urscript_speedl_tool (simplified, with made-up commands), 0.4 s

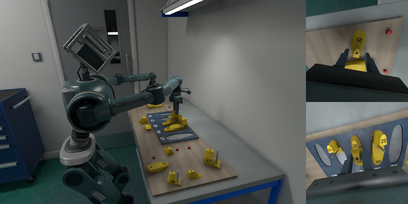R 139 467 1048, 0 100 0, 24 0 -97, 27. L -17 517 1456, 0 100 0, 99 0 -12, 47. Base. Camera 579, -1 35 94, 100 4 0

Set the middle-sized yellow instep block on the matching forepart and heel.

right: speedl(in_tool([0.000, 0.000, 0.062, 0.00, 0.00, 0.00]), a=5)
right: rq_move(218)
left: speedl(in_tool([0.000, 0.000, 0.020, 0.00, 0.00, 0.00]), a=5)
left: rq_move(145)
set_base([0.000, 0.000, 0.000])
